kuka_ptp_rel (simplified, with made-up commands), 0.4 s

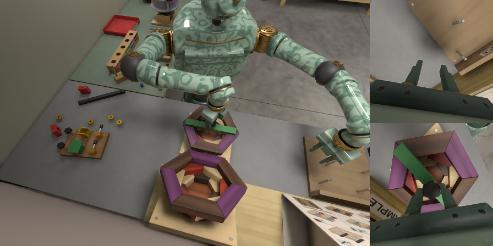R joints 126 18 -100 97 144 -103 60, 484 -37 156, -1 0 -100, -75 66 1, 39. L joints 108 39 -80 58 132 -128 -4, 643 353 146, 0 0 -100, 93 37 0, 41. Torso joints 211. Base. Camera 852 -160 790, -50 2 -87, 4 100 -1

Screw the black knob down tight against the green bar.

R: PTP_REL {A1 1.10, A2 -0.03, A3 -1.37, A4 0.15, A5 0.30, A6 1.63, A7 4.23}
R: GRIP(33.3)
